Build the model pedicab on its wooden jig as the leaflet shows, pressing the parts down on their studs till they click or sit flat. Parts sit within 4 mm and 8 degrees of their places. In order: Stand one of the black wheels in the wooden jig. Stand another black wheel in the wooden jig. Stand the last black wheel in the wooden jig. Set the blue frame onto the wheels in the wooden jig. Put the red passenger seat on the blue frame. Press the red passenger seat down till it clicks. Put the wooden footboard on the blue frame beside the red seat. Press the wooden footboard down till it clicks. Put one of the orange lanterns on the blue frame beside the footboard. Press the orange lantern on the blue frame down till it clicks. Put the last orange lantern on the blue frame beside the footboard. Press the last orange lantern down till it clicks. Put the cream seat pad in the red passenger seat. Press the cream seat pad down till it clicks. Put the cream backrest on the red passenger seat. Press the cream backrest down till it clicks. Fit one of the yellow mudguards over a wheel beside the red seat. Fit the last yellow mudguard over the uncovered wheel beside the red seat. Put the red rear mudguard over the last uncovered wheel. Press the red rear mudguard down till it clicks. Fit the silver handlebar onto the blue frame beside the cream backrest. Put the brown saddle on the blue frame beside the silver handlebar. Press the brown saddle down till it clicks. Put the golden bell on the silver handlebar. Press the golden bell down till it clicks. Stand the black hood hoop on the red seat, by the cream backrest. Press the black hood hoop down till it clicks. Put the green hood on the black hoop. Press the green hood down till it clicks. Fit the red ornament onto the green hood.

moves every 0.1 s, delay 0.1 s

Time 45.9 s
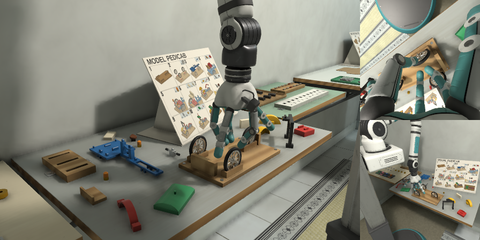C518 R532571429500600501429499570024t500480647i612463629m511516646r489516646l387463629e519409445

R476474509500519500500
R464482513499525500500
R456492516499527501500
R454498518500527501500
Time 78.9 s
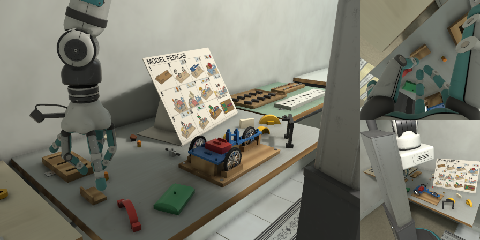C518 R449579405500600501575499567017t500483646i613463629m510513646r490513647l387463629e495424411

R499513500
hold
hold
R502504500499500500500
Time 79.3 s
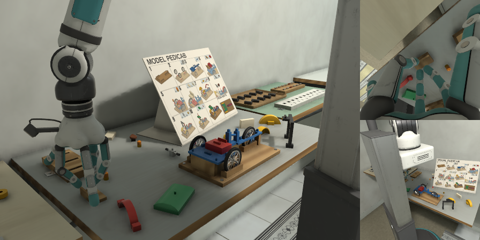C518 R447585404500600500575500567017t500483646i613463629m510513646r490513647l387463629e494431410

R502510499
R501513499
R501513500
R501510500
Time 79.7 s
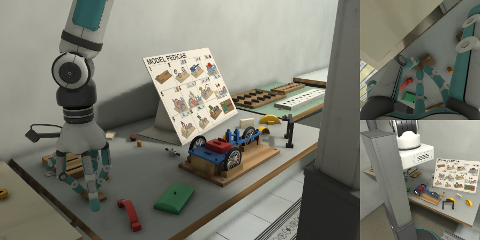C518 R447588404500600500575500567017t500483646i613463629m510513646r490513647l387463629e494434410

R501506500
R501502500
hold
Rm500501500
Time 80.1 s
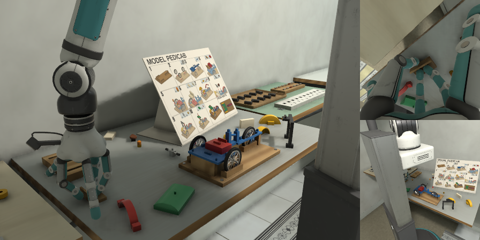C518 R448592404500600500575500567017t500483646i613463629m510513646r490513647l387463629e494438410

hold
Rt500501500m499500500r501499500
Rt500504500m498497500r503496500
hold
Rt500504500m498496500r503496500
Rt500504500m497496500r503496500
Rt500504500r503496500
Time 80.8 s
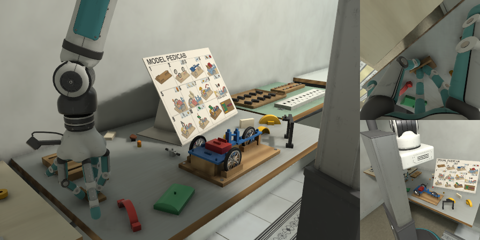C518 R448592404500600500575500567010t500487646i613463629m508511646r493509647l387463629e494438410

Rt500504500m497496500r504495502
Rt500499500m496496500r501500500
Rm495495501
Rt500507497i499501501m493493499r505495497
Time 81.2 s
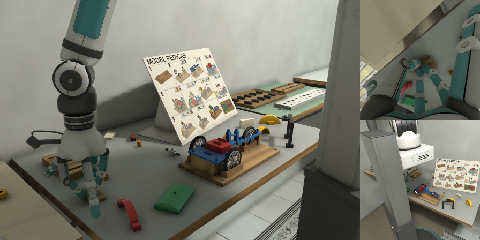C518 R448591404500600500575500567005t500488648i613463629m508508648r495506649l387463629e494437410

Rt500517491i497501503m491490491r511487492l504501504
Rt500526482i495502505m488485483r517480484l506502505
Rt500528480i494502505m485482480r519478481l506502505
Ri493502506l506502505
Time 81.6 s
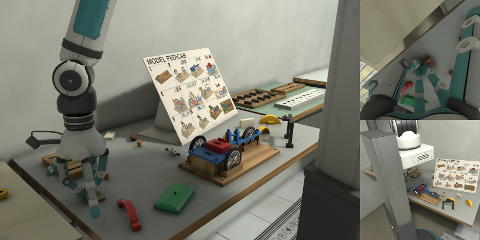C518 R447591404500600500575500567001t500489647i611464631m506505648r494505648l390464632e494437410

Ri494502505m485483484r518478483l506502505
Ri494502505l506502505
Rr518478482l506502504
R502500501m485482483r518478481l505502503
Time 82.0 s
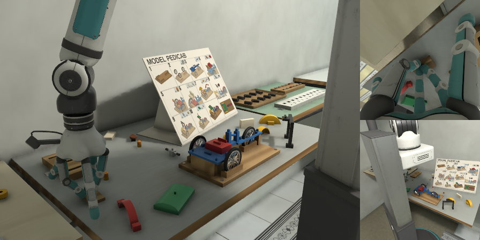C518 R447591404500600500575500567000t500490647i603466637m506505647r495504649l397466638e494437410

R504489502
R508476503i499501501l505502503
R520470508r518477480l506502503
R534472514500499500500
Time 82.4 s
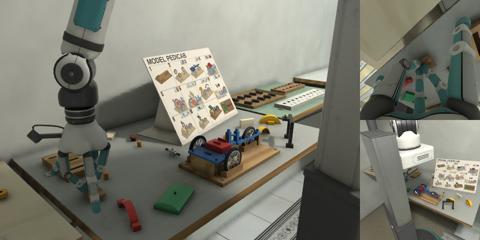C518 R449586404500600500575500567000t500490647i600467640m506505646r495504649l403469641e494432411

R543477517500498500500l504501502
R546481519l504501502
R547485520500499500500
R548486520500498500500
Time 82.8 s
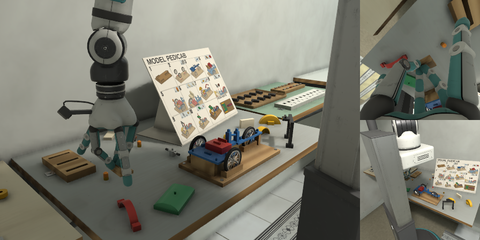C518 R466576411499600500573501568000t500490647i600468640m506505646r495504649l409470644e496416414

R549487520
R549488520501499499500r517476480
R549488520500499499500
R549489520500499500500
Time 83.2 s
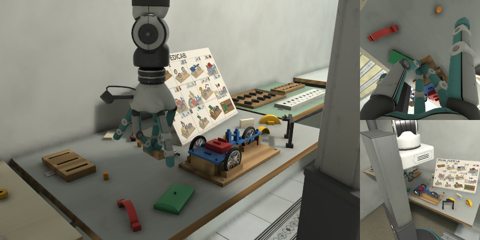C518 R486571420499600500572501569000t500490647i600468640m506505646r495504649l411471645e498406420

R549492520500499500500
R547496519500498500500
R539504516
R530511512
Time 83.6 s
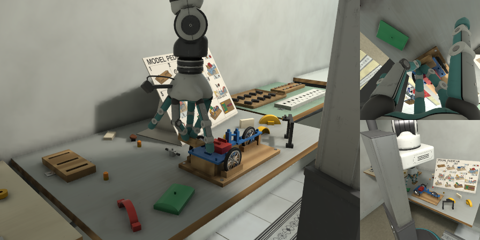C518 R507567428499600500570501571000t500490647i600468640m506505646r495504649l411471645e500403430

R517517507501500499500
R506517502t500526481m487482483r517475479
R502511500
hold
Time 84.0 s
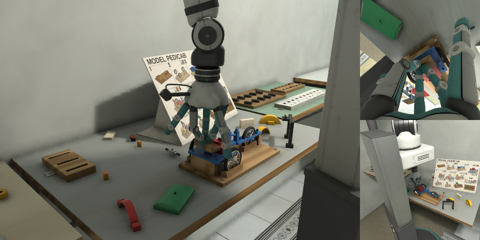C518 R515574432499600500570500571000t500490647i600468640m505505646r495504649l411471645e498411435

hold
hold
R499500499499500495500
R498501499499500490500
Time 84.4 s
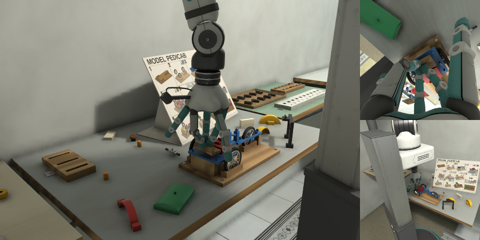C518 R515575432500600500570500571000t500490647i600468640m505505646r495504649l411471645e497412435

R499501500499500492500
hold
R501500500
Rm488482484r517474478
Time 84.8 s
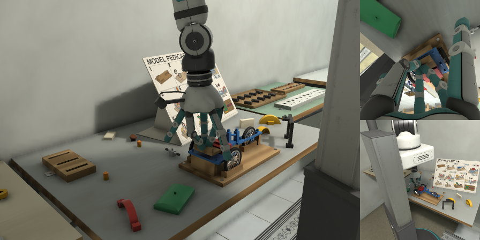C518 R515575432510600499570494571000t500490647i600468640m505505646r495504649l411471645e497412434

hold
hold
R501501500500499500500
R501503500
R501504499
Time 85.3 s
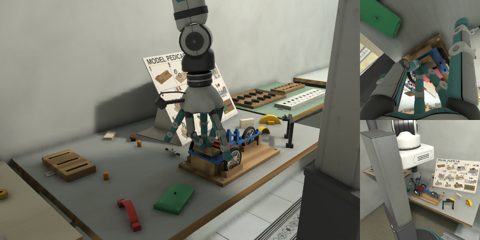C518 R515576432510600499569494572000t500490647i600468640m506505646r495504649l411471645e497412434

R501504499
R501502500
hold
hold
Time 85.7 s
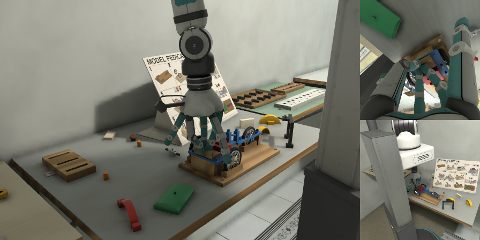C518 R515577432510600499569494572000t500490647i600468640m506505646r495504649l411471645e497414434

Rt500520487m491486489r513479484
Rt500507497m497495497r505492496
Rt500499500m500501500r500500499
Rr499501498
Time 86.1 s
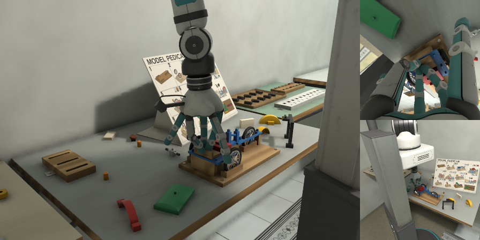C518 R515577432510600499569494572002t500488648i600468640m506505646r494504650l411471645e497414434

Rt500500499m500501499r499501497
Rt500500499m500501499r499501498
Rt500498499m501502500r499502499
Rt500496499i504498497m502504500r498505499l492498496
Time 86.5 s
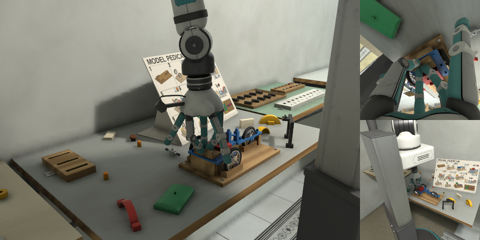C518 R515577432510600499569494572006t500487647i600468640m507507646r492506648l411471645e497414434

Ri508497493r498505499l487496492
Rt500499499i508497493m501503500r499504499l484495490
Rt500502500i507498494m500502501l487496491
R501497500i506498495l490496492
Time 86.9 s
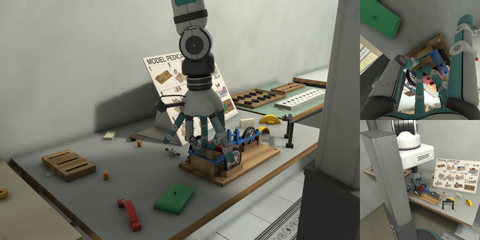C518 R515577432510600499569494572013t500484646i604466637m509510646r491511647l397467637e497414434

R501495500i505498496l492497494
R501493500i504498496
R501493500i504499497
R502495500i504499496
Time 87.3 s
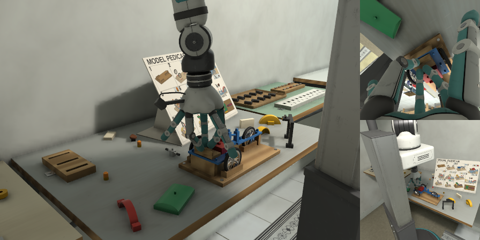C518 R514575432510600499569494572013t500486647i607465634m508511647r491511646l389464630e497412434

Ri504499497l499500499
hold
Ri504499496
R501499500500500501500t500502500i503499497m498498500r501499500
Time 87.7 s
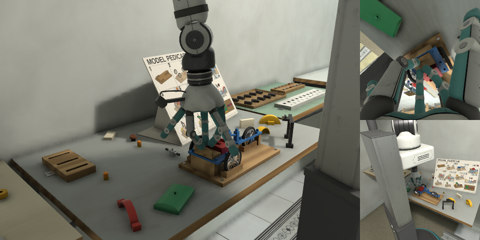C518 R515575432510600499569494572013t500486647i610464632m508511647r491511646l388463629e498411434

R503499502500500503500t500501500m499499500r501500500
R506499505501500505500t500509495i499500501m495493495r505494496l502501502
R508500507501500506500t500501500i501500499m499498499r501499500l499500500
R508500507500497506500t500501499m498498499r501499499
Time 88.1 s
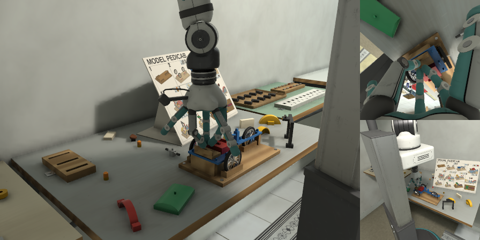C518 R516574433505600500569497572005t500491644i612464630m506508645r493509645l388464630e498411436

R505499504500479504500t500508495i497501502m493493495r506493495l503501503
R502499501500459502500t500520486i494502505m488485487r512485488l506502505
R501499499500450500500t500520485m487484485r513484486l506502505
R501500500500449500500t500514490i494502505m489487489r511489490l506502505
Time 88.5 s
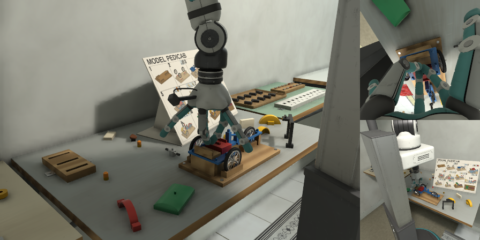C518 R517574435500600500535500594000t500495642i609465633m505505644r494505643l391465633e498412439

R501500500500449500500t500507494i494502505m492493493r507494494l506502505
R502499500500449500500t500501499i494502504m496498497r504499498l506502505
R501499500500449500500t500495502i494502504m499502500r500504501l506502504
R501500500500452501500t500494503i493502504m500504501r499504502l506502504
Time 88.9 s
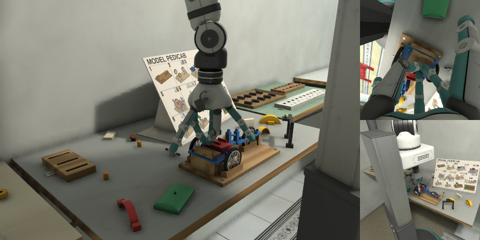C518 R517575435500600500460500592000t500494642i602467638m506505644r493506644l398467638e498412439

R501503500500470500500i494502504r500503501l503501502
R501507500500489500500t500507495i498500501m494494495r506494495
R501508500t500520486m487485487r513485487
R501507500t500526478i499500501m483479480r517480480l501500501
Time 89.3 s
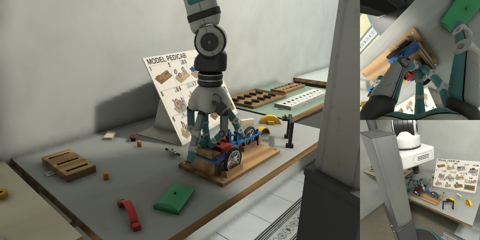C518 R517577435500600500430500571000t500494642i596469641m506506644r493506644l401468641e498414439

R501508500t500520483i494502503m485483483r514484484l504501502
R501511499t500514489m488488488r511488489l507502504
R501512499t500508494i493502503m492493493r508493493l507502504
R501515499t500502498i493502503m496498497r505498497l507502504
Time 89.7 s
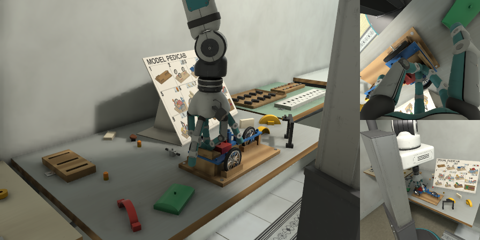C518 R517579435499600500430500571000t500496640i591470644m505504642r494504642l406470643e497417440

R501516499t500496501i493502503m499503501r501503501l507502503
Rt500499500m498501501r503501501l502501501
Rt500514491i503499499m491491493r510491493l497499498
Rt500525479i506498498m484482482r517482482
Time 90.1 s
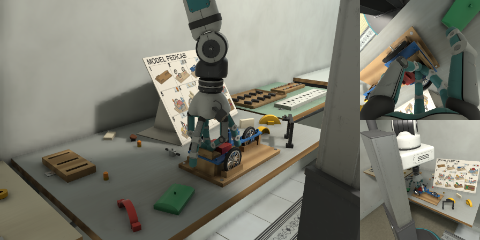C518 R517580435498600500430499572000t500493640i585472647m504504641r493504641l412471646e497418440

Rt500526477i505499498m484481480r517482481l497499498
R502516499t500526478r518482481l500500499
Ri499500500l501500500
Rm484480481l502501501
R502517499
Rr518482481
Rt500526478m484479480r518481481
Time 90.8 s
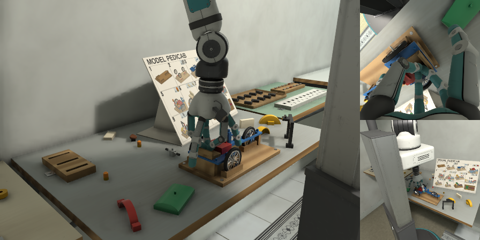C518 R517580435498600500430498571000t500496640i589471645m504504641r493503641l411471645e497418440

R502515499i501500500m484479481r517481482
R502504499t500517487i507498497m489486488r513488489l494498497
R502492499t500500499i516495491m499500500r503501500l485495491
R501485499t500486505i518495488m507510504r496511504l483494490
R502480500t500485506i516495488m507511504r495512504l482494487
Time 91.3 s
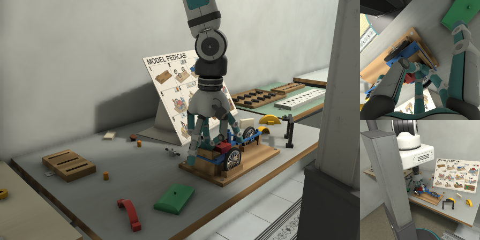C518 R517578435499600500430500571000t500494641i599468640m506505643r493505643l402468641e497416439

R503477500i511497491
R499475500m503505502
R486476498500498500500
R473479496500496500500
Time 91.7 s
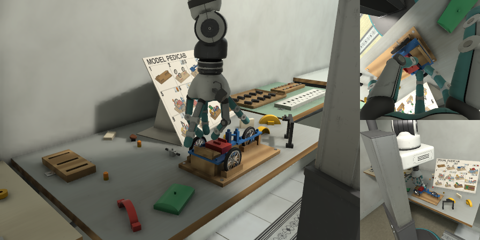C518 R516568435500600500430500571023t500480647i612464630m512515647r488516646l388464630e500406439

R461489494500495500500m500501500l499500499
R455499493500495500500
R452506493500495500500
R452509494500495500500
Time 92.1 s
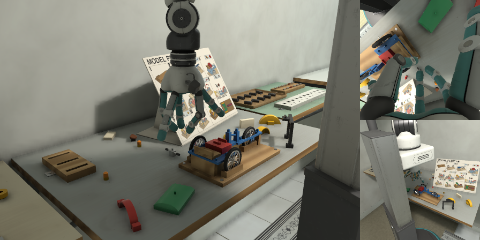C518 R498564432500600500425500566024t500480647i613464629m512516647r488516646l388464630e502399433

R453510494500495500500l498499498
R453510493500495500500
R453511493500495501500
R454512494500495501500l500500499
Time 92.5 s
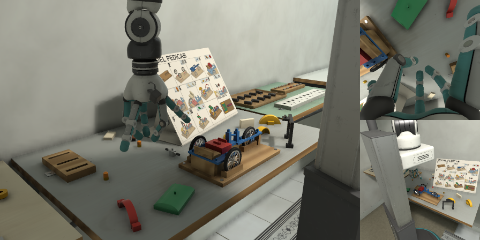C518 R477569429501600500420500560024t500480647i613464629m512516647r488516646l387463629e499405428

R456514494500494500500
R458516494500495501500
R466519495500496501500l496499497
R477520496500496501500l496499496
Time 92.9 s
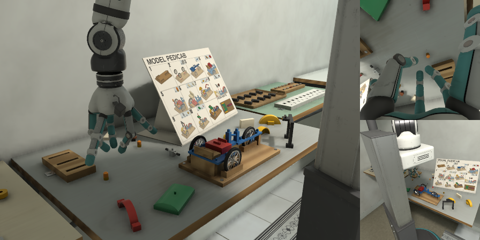C518 R458576427500600500415500553024t500480647i613464629m512516647r488516646l391465633e495416426

R488519498
R496517499l499499499
R500510500
hold
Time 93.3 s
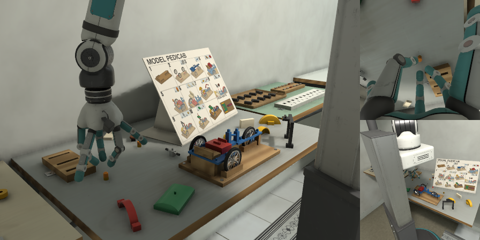C518 R453584426500600500414500551024t500480647i613464629m512516647r488516646l387463628e494427425

hold
hold
R502505500
R502511500499499500500
R502514500
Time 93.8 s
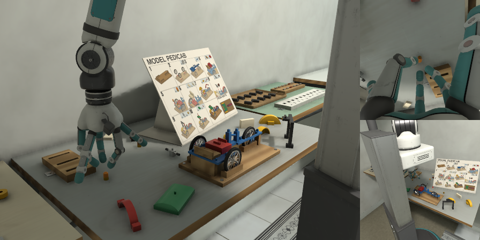C518 R453585426500600500414499551024t500480647i613464629m512516647r488516646l387463629e493428425

R500513500500500500500
R501510500
R501506500
hold
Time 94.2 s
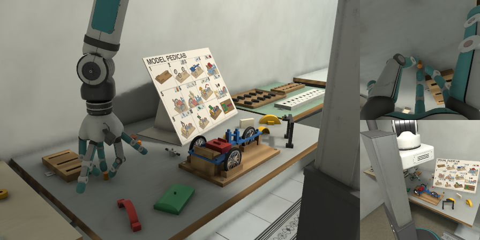C518 R453591426500600500414500550024t500480647i613464629m512516647r488516646l387463629e493434425

R501500500
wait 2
Rt500504500m498497500r502498500
Rt500506500m497496500r503496500
Rm497496500
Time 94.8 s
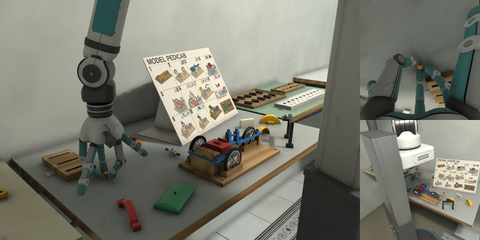C518 R453592427500600500414500550023t500481647i613464629m512516647r488516646l387463629e493435425

Rt500506500m497496500r503496500
Rt500506500m497496500r503496500
Rt500506500m497495500r503496500
Rt500502499m499499499r501499499
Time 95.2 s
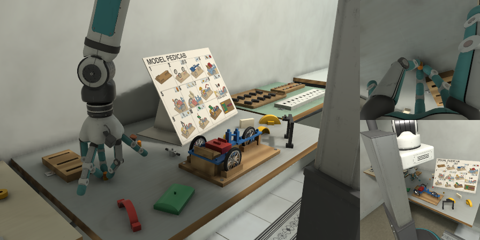C518 R453592427500600500414500550011t500488647i613464629m508511647r491511647l387463629e493435425

Rt500516489i498500502m491488491r509489491l502501502
Rt500529476i494502505m484478479r516478480l504502504
Rt500537465m479471470r521472471l507503506
Rt500535467i494502505m479472471r520472472l507502506
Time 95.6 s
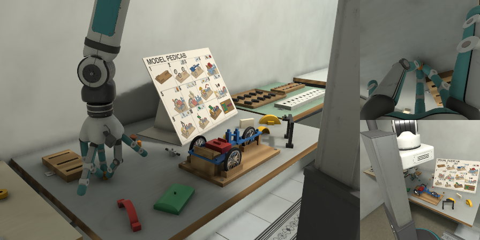C518 R453592427500600500414500550007t500491646i611464631m507510647r493510646l389464631e493435425

Rt500534468i494502505l506502505
Rt500533469i494502505l506502505
Ri494502504l506502504
Rt500533470i494502504l504501503
